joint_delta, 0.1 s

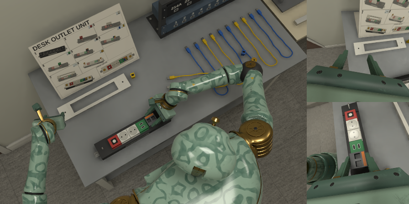R joints 73 41 -88 119 -122 58 -31, 391 -23 73, 0 61 -79, 100 1 1, 44. L joints 58 62 -47 106 -138 78 -5, 577 325 162, 54 -19 -82, -34 -94 -1, 59. Torso joints 288. Base. Camera 34 164 1430, 29 -16 -94, -50 -86 -1

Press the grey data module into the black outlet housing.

R500501500499502499498486 B500500500
